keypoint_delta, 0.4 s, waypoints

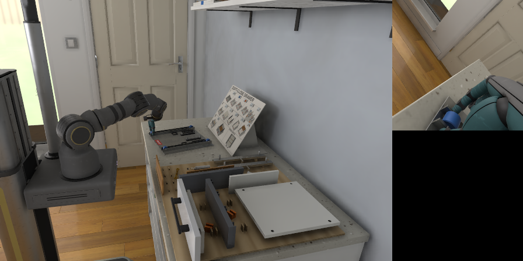R -239 604 1467, 0 100 0, -43 0 90, 13, tips 14 22 104, 13 57 105, 5 38 53. Base. Camera 627, 1 37 93, 100 -2 0

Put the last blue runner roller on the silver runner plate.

R500502500502499496497499504t500499500i500501500m500500500 B500500500
